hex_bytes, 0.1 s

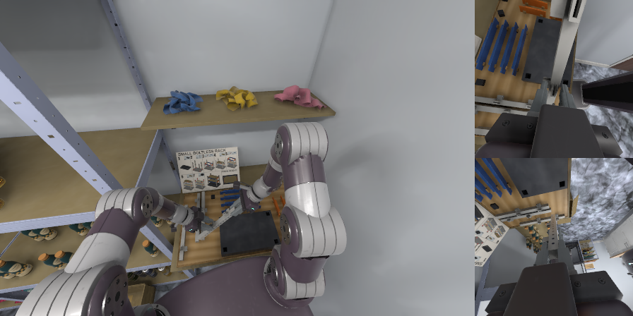R -13 639 339, -61 79 -9, 14 -1 -99, 19. L -132 747 323, 61 79 9, 14 0 -99, 26. Base. Camera 976, 0 69 72, 100 0 0

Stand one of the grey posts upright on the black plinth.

81F7F07D97E981C7A5FFB7F07EC76F8007E97D3B88800800800
